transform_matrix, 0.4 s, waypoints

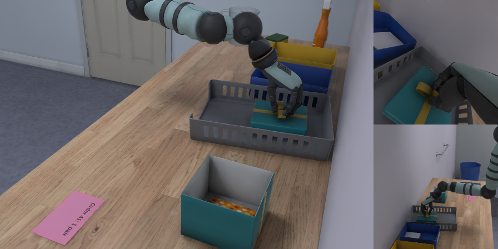R 273 379 64, 0 -1 -100, 33 94 -1, 11, tips 15 32 125, 21 58 125, 5 57 126, -12 57 122, -29 53 109. Base. Camera 1111 16 525, -85 11 -51, 12 99 2
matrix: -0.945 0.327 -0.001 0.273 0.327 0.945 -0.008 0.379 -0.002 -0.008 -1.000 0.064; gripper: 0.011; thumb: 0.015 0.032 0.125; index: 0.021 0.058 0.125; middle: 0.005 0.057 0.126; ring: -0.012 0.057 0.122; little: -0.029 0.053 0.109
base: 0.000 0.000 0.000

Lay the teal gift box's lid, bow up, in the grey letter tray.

matrix: -0.945 0.328 0.003 0.273 0.328 0.945 -0.006 0.379 -0.004 -0.005 -1.000 0.049; gripper: 0.000; thumb: 0.017 0.049 0.119; index: 0.021 0.051 0.123; middle: 0.005 0.049 0.122; ring: -0.012 0.056 0.122; little: -0.030 0.054 0.109
